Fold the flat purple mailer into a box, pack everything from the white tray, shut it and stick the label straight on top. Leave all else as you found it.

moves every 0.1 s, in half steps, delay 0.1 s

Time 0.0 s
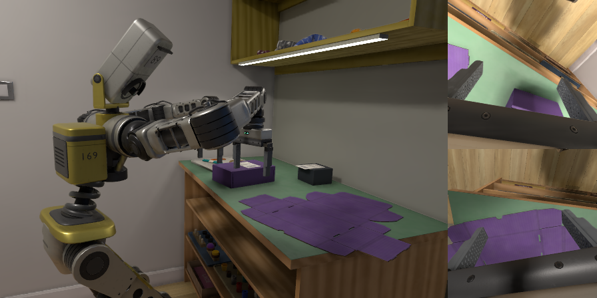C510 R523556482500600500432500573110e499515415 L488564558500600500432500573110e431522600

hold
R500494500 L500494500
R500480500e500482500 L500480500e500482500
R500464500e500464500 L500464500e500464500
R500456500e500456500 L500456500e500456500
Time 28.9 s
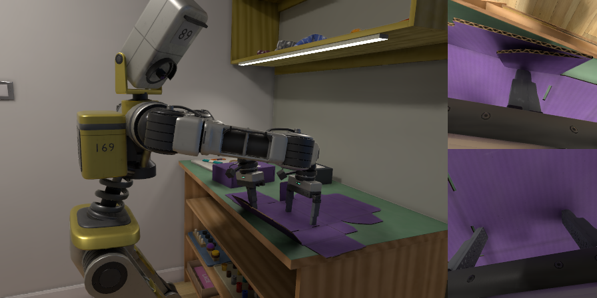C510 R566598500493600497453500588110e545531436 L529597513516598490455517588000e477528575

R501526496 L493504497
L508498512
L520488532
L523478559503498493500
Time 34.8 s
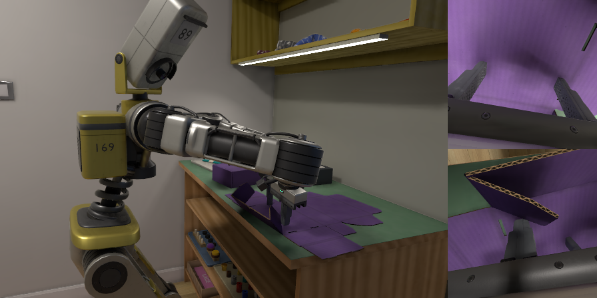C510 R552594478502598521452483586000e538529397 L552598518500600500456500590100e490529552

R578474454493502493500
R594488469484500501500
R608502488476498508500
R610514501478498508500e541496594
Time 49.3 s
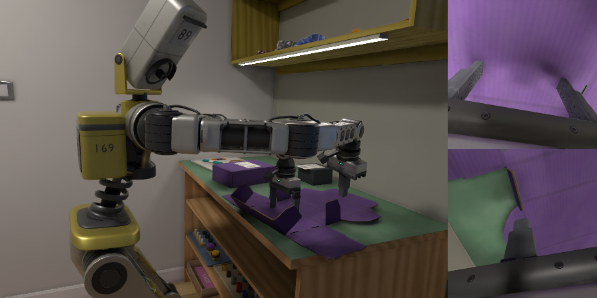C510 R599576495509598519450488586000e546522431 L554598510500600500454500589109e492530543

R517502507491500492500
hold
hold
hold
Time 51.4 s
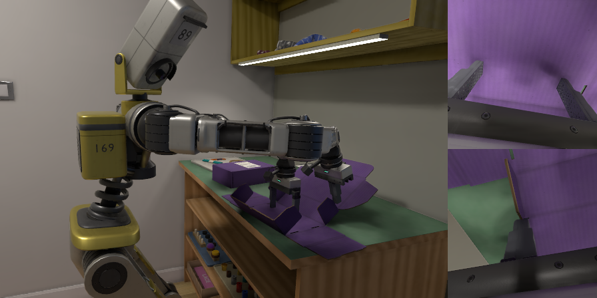C510 R592580491528595516450500587000e545523420 L554598510500600500454500589109e492530543

R458506474503500493500
R458512474505500493500
R462520476505500493500
R467524479503500494500
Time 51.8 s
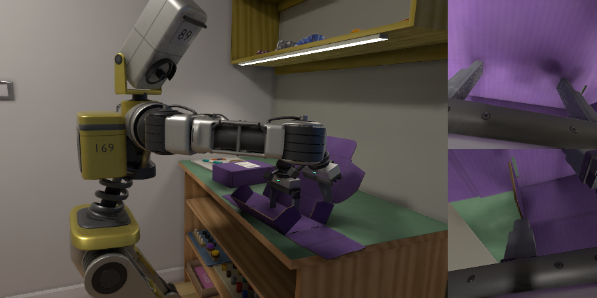C510 R583578486537590522450500587000e542522407 L554598510501600501455500589109e492530543

R475526483500500498500
R486524489500500500500
R495522495
hold
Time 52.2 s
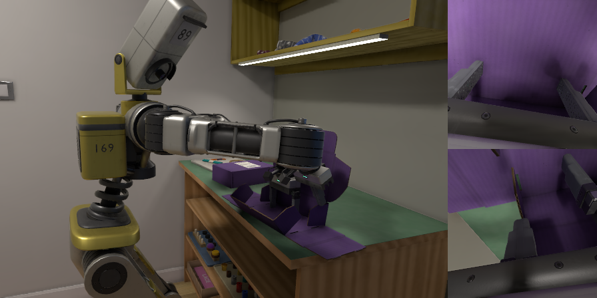C510 R578580483540588524450500587000e540523401 L554598510501600501455500589109e492530543

R502518498
hold
hold
R500520498
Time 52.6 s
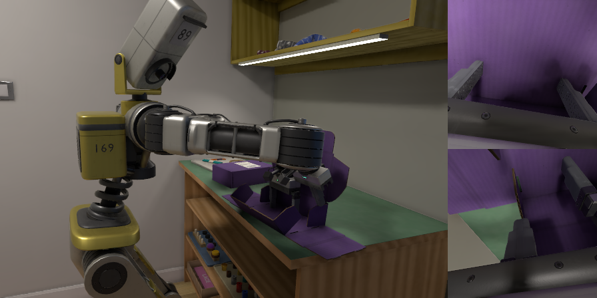C510 R578580483540588524450500587000e540523400 L554598510501600501455500589109e492530543

R497522495 L495530505
Re500500500 L490514510506498501500
R502518498 L480490519507496495500
L470454529509494487500
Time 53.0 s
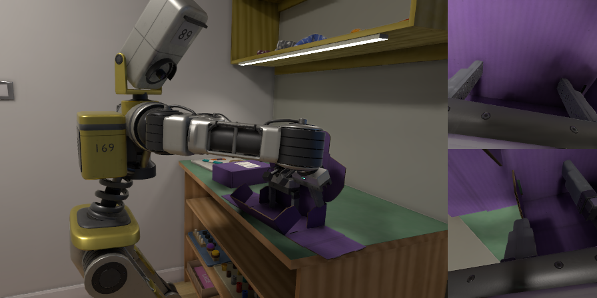C510 R577580482540589524450499587000e539523400 L553598511502600502454499589110e492530545

Re502504502 L468416530510494480460e475430579
L461406531516496470460e467414573
L459410535522498461460
L452436546524500458469
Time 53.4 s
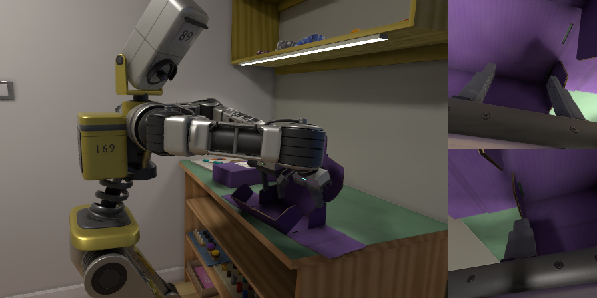C510 R577581483540589524450499587000e540523400 L545581518521597512450500587067e486516561

L445470554527500456500
L451512541521500463500
L466550520516500472500
L479572504512500482500
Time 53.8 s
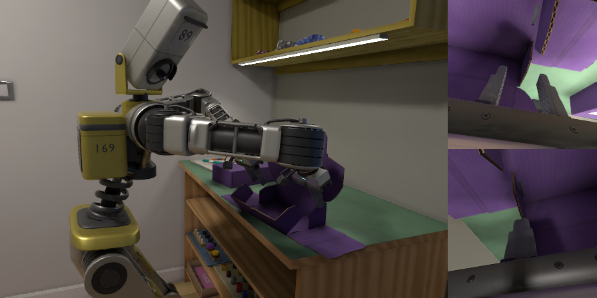C510 R577581483540589523450500587000e540523400 L534578527549583528451500587045e478507573

L493574497507500487500
L513558505503500493500e515532485
L535536517503500496500
L544524523
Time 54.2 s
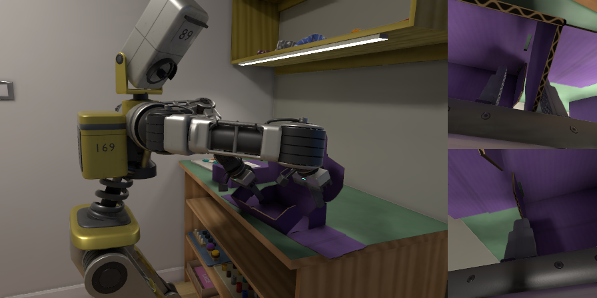C510 R577581483540589523450500587000e540522400 L535590528556576532450500587045e481515571

L540532524
L535534519
L530528516502500498460
L520516510500500498460
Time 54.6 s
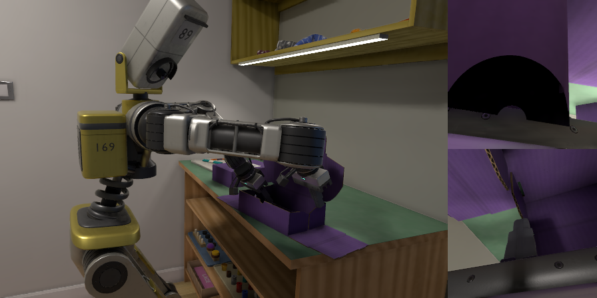C510 R577581483540589524450499587000e540522400 L543595533556577532450500587045e481518570

L509510504500500500460
L502506500500500500488
hold
hold
hold
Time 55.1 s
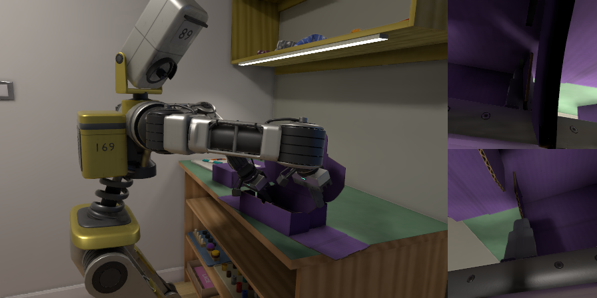C510 R577581483540589524450499587000e540522400 L545596534555577532450500587002e481519570

R500500498
R498480498
R498466479494500509500
R498466449486500522500
R503488421479500533500
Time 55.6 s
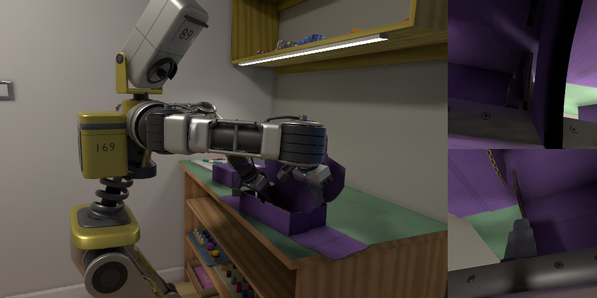C510 R576577480537590521450500587000e539520399 L545596534556577532450500587002e481519570

R508512406478500541500
R519530400479500535500
R530542400483502525500
R537550405487502516500
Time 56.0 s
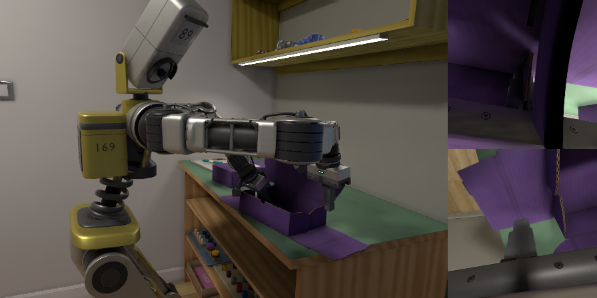C510 R578578461512599507450500587000e537519394 L545596534556577532450500587002e481519570

R542552412490500510500
R536542430493500507500
R526528450493500503500
R514516472
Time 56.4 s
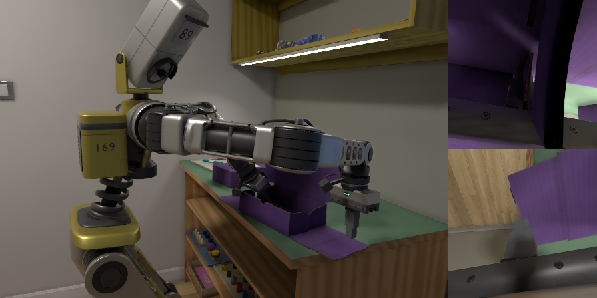C510 R586588442502600499450502587000e535522392 L545596533556577532450500587002e481519570

R506506491
hold
hold
hold
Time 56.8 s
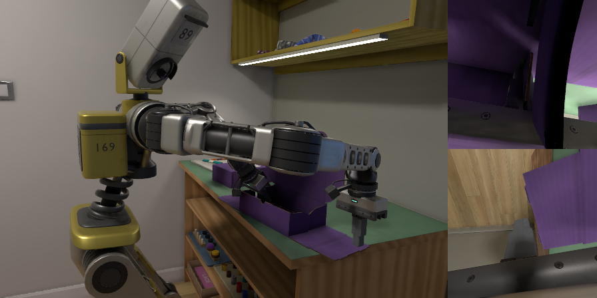C510 R588590438502600497450504587000e535523391 L545596533556577532450500587002e481519570

hold
hold
R498498502
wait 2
R500500500
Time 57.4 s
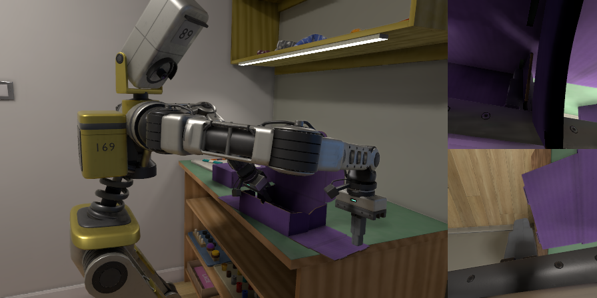C510 R588590438502600497450504587000e535523391 L545596533556577532450500587002e481519570

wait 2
R508510502504502503500 L500508500500500498500
R515522505509506506500 L500510500503500496500
R521532508515508509500 L500514500503500493500
R526538511519510508500 L500516500506500491500
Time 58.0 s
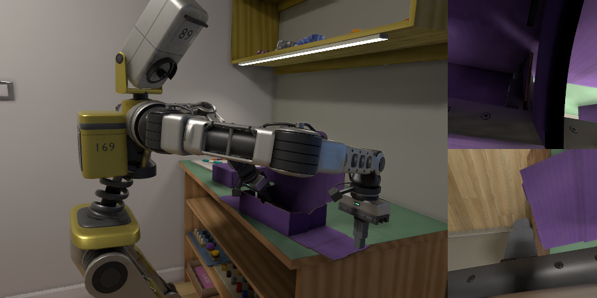C510 R590593439499600502453498588000e536524393 L545596533556577532451500587002e481519570

R518538510515508507500
R504534509507502503500 L502518502
R495520513
R491506517
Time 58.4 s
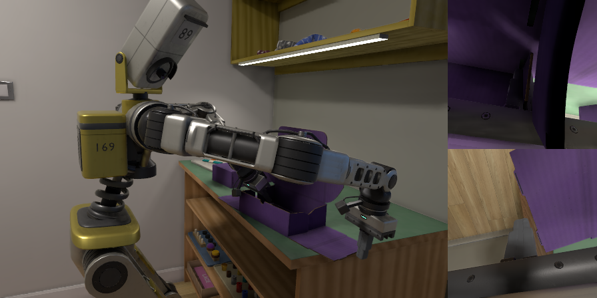C510 R592600441495599511457488589000e537528396 L545596533556577532451500587002e481520570

R491488515
R497468507
R493452513504500503500e499476494
R490444518506500503500
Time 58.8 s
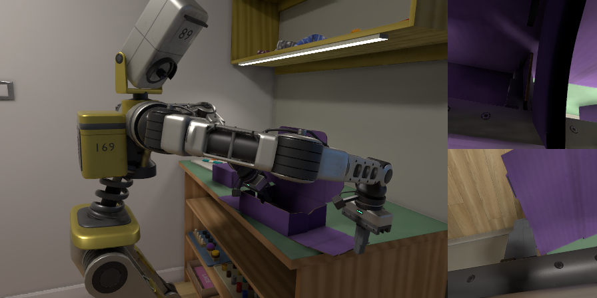C510 R591596443496599511457489589000e537527395 L545596533556577532451500587002e481520570

R489446526507496503500
R485452534510494502500
R484464542510492500500
R485476548513492498500
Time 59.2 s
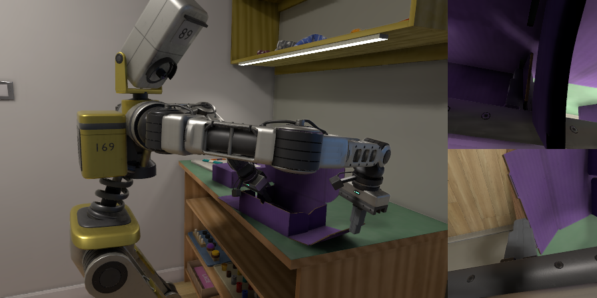C510 R588584448494599516455483587000e537523394 L545596533556577532450500587002e481520570

R486494552515492499500
R488512549513492498500
R495530538509494496500
R504538523505498493510
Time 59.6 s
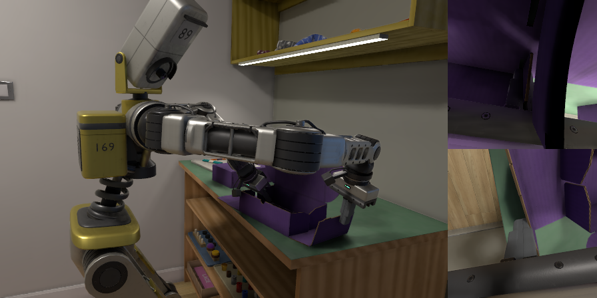C510 R586584458495597524449477583000e537523395 L545596533556577532450500587002e481520570

R500516518510498500500
R492482521518496510513
R487466526522496512500
R484468530522498514500
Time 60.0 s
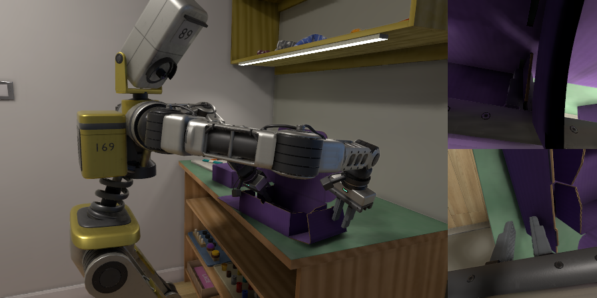C510 R584584462492594533448468579023e537525395 L545596533556577532450500587002e482520570

R490480522516500511500
hold
hold
R502500502
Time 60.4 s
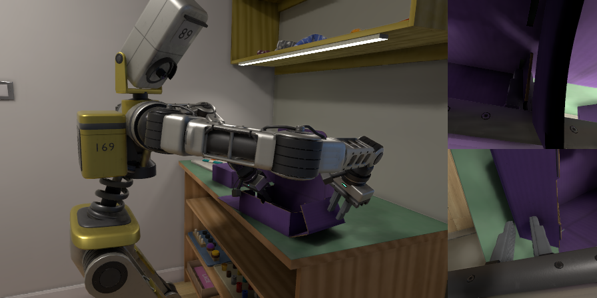C510 R582581466487590542450458575023e537526395 L545596533556577532450500587002e481520570

R502500502500500500523
R489498516507500503500
R473496533515500509526
R465500544511500508500
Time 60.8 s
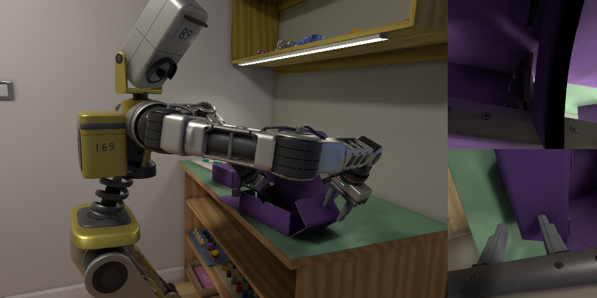C510 R580580468485588545450454573060e537526394 L545596533556577532450500587002e481520570

R466506550e503498507
R468510547
R472514541
R475514534493502495500
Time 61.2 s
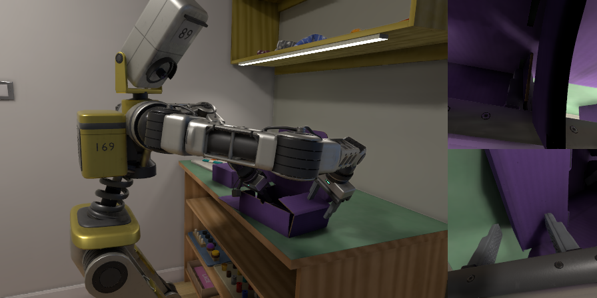C510 R573581478483586548452450572064e537526396 L545596533556576532451500587002e482520570

R478512528484502487493
R486516518480502478500
R496522509479504470493
R499528504480506466500 L502518502
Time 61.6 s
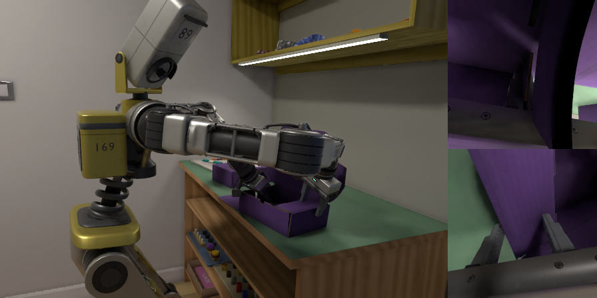C510 R569583482496593538448466578053e539525398 L545596533556576532450500587002e482520570

R500528502483506462494
R502526498486504458500
R502526500486502457494
R507524495490500455500
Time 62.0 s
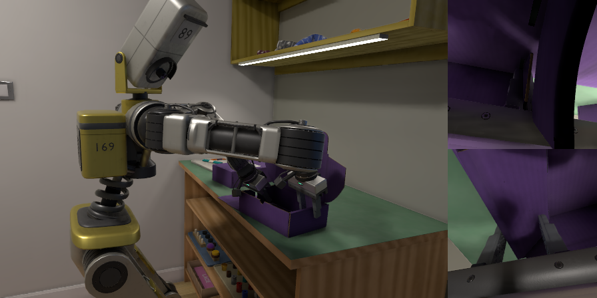C510 R570587482527593525445493583041e539523399 L545596533556576532450500587002e482520570

R509522496496498456496e499510496
R513522494501498462500e497512493 Le507508495
R517518495506498467489
R515512495506498479500
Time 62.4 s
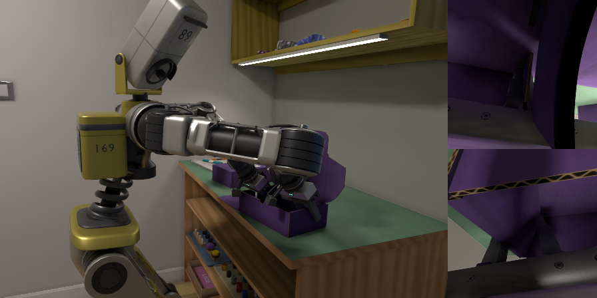C510 R572590481555580525445512583029e539525399 L545596533556576532450500587002e482519570

R509512496502498492490
R510512492498502500490
R508514491498502502490
R510514492498502500490
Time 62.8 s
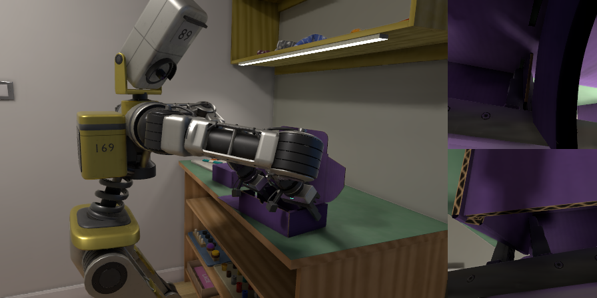C510 R573589480558576529444511582013e537527396 L545596534556576533450500586002e482519570

R505514495496502499494
R505514497499502504500
R505514497503504505500
R505514497503504505500
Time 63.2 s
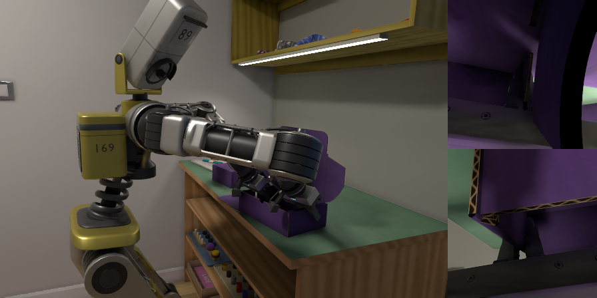C510 R573590480556576534443505582009e536527394 L545596534556576533450500586002e482519570

R504514499503502505504
R504516499501500504500
R507518497500500502500
hold
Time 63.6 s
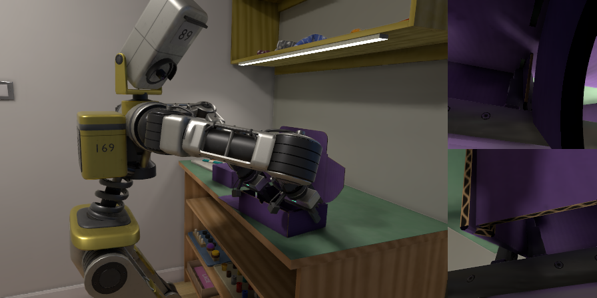C510 R573591480553577536444500583013e535527392 L545596533556576532450500587002e482519570

R504506499500500500494
hold
R504504499498500500500
hold
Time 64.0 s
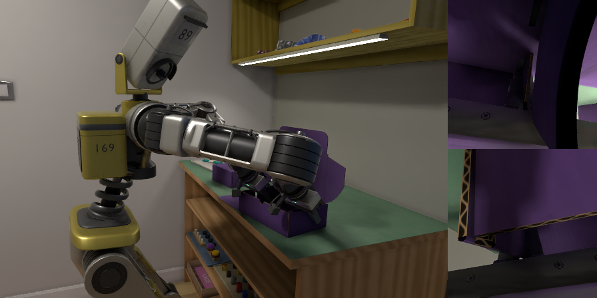C510 R573592480554577535445500583009e535528392 L545596533556576532450500587002e482519569

hold
R500504500500498500497
hold
hold
R502514500
R500522500
R500524500
R500524500500498500504
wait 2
R500528500
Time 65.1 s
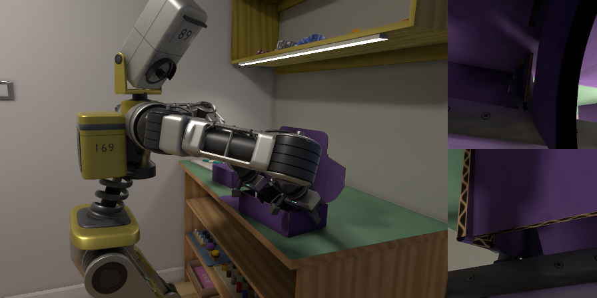C510 R574592480554577535445500584008e536528393 L545596533556576532450500587002e482519569

R500532500500498500509
R502530498495498495500
R505532495488500489500
R507532495488500489500
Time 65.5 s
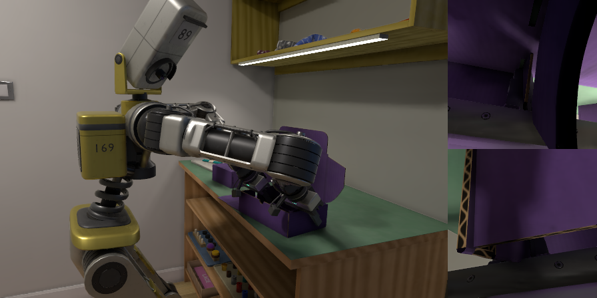C510 R573593480553577534444502583017e536528393 L545596533556576532450500587002e482519569

R507532497490500490500
R507532497494502491500
hold
hold
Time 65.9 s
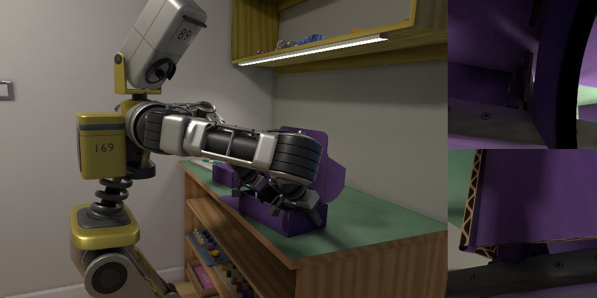C510 R574593479556577530443510581018e537528395 L545596533556576532450500587002e482519569

R504524499504506499500
R502514502510506502500
R502506502512504502500
R503498505512502500500
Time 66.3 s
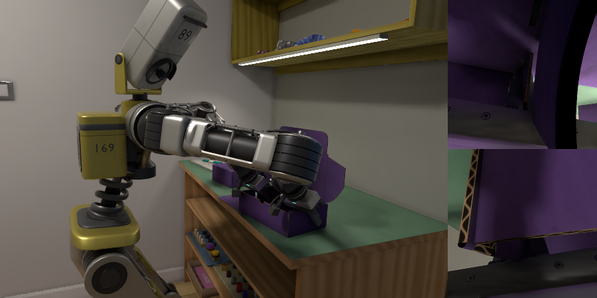C510 R573593480554578532443505582017e536528394 L545596533557576532450500587002e482519569

R504498503508502500500
R504500501
hold
hold
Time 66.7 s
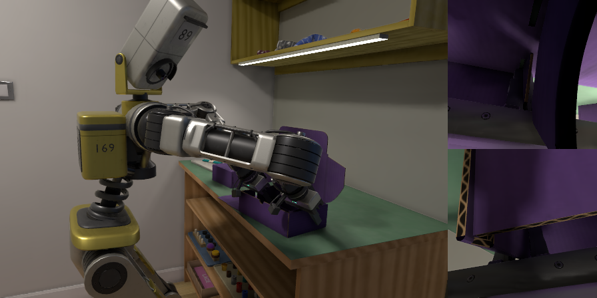C510 R573592480553577536444500583017e536528393 L545596533557576532450500587002e482519569

hold
R502504500500500498490
hold
R502504500
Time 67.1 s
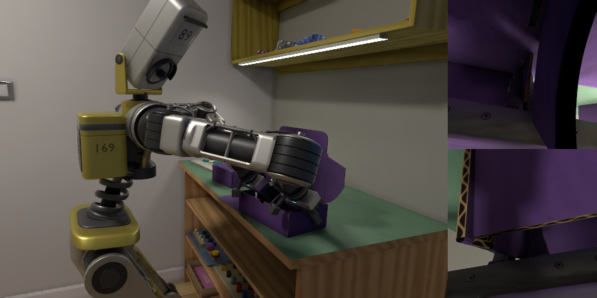C510 R573592480554577535444500583015e535528393 L545596533557576532450500587002e482519569

hold
hold
R502504502502498500497
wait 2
R502512502
R502520502
R500522500
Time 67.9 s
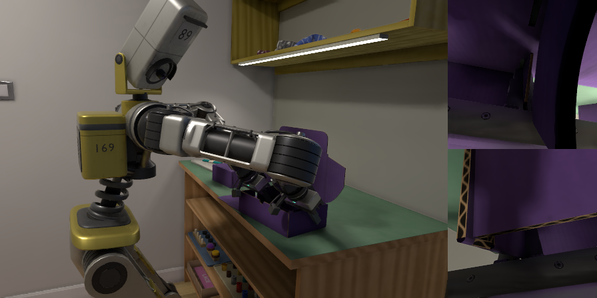C510 R573592480554577535445500583008e536528393 L545596533557576532450500587002e482519569

R500522500500498500504
hold
hold
R502522500
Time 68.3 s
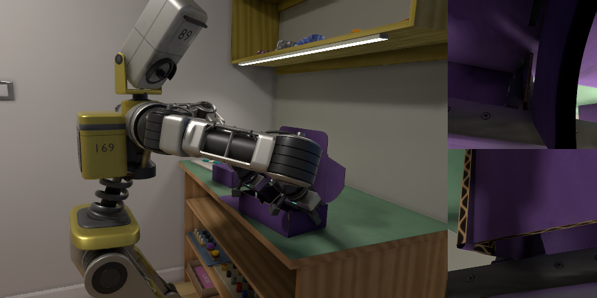C510 R573593480553577535444500583012e536528393 L545596533557576532450500587002e482519569

R504526501500500498505
R504528499495500495500
R507530495490500490500
R507532495488500488500
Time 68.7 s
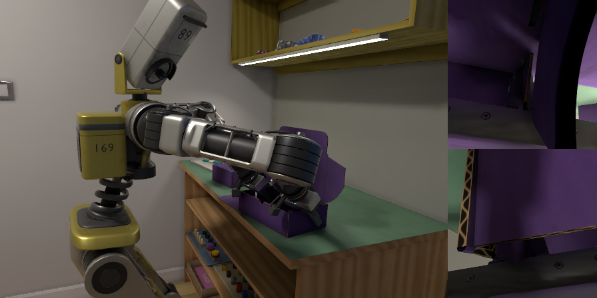C510 R573593480554578533444503583017e536528393 L545596533557576532450500587002e482519569

R507532495488500488500
hold
hold
hold
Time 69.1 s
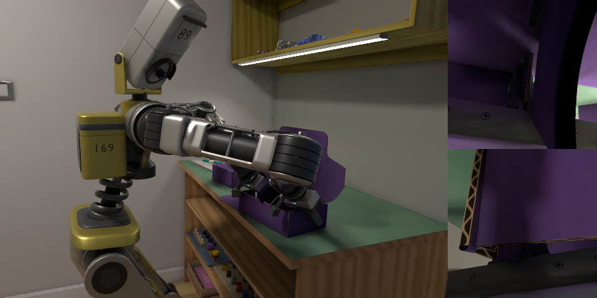C510 R574593479556577530442510581018e537528395 L545596533557576532450500587002e482519569

R503524496504506499500
R499514496510508502500
R499506496512506502500
R498498500512504502500
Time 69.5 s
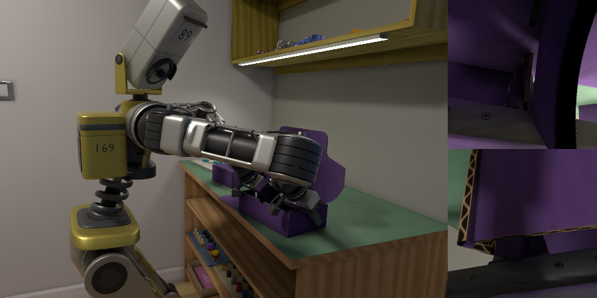C510 R573593479554578532444504583017e536528394 L545596533557576532451500587002e482519569

R502498500508502500500
R502500500
hold
R502502500502500498500
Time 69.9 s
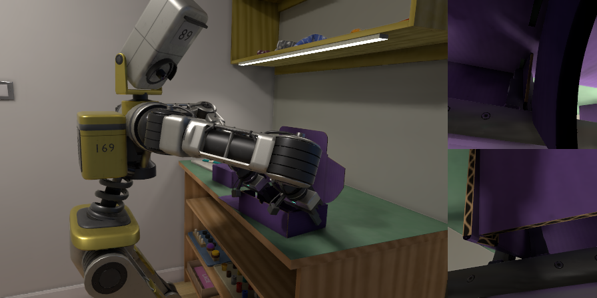C510 R573592479553577535445500584017e535528392 L545596533557576532451500587002e482519569

hold
R502502500500500500497
hold
R504504501500500498497
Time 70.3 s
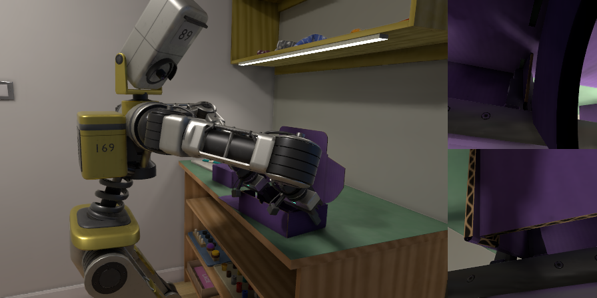C510 R573592479553577535445500584014e535528392 L545596533557576532451500587002e482519569

hold
R504504499500500500497
hold
R502502500500500500497
